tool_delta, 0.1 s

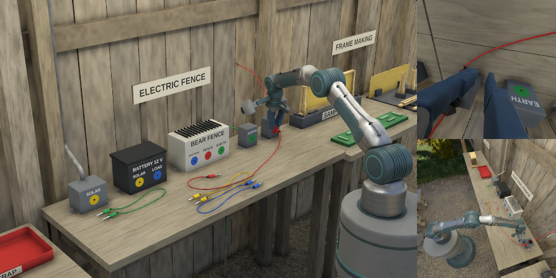R 302 1016 2456, 1 96 26, -84 16 -53, 20. Base. Camera 1111, 0 40 92, 100 0 0

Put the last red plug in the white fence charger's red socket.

R518559479498504530500 B500500500
